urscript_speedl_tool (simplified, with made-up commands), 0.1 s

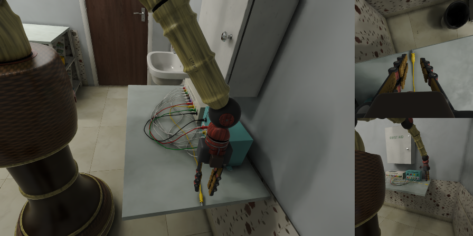R 151 526 340, 0 99 -14, -100 0 0, 34. Base. Camera 604, 7 60 80, 99 -11 0

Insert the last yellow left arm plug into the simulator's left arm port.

speedl(in_tool([-0.015, -0.002, 0.039, 0.02, -0.04, 0.01]), a=5)
rq_move(190)
set_base([0.000, 0.000, 0.00])
